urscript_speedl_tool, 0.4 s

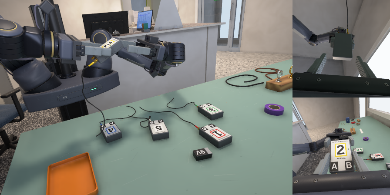R -134 72 540, 82 25 51, 50 12 -86, 54. L -74 72 581, -79 -28 -55, 53 15 -84, 74. Camera 362, -4 40 92, 100 9 0

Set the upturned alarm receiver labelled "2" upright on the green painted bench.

speedl(in_tool([-0.019, 0.039, 0.086, -0.70, -0.28, 0.36]), a=5) # right
rq_move(151) # right
speedl(in_tool([-0.044, -0.036, -0.120, -0.46, 0.34, -0.45]), a=5) # left
rq_move(82) # left
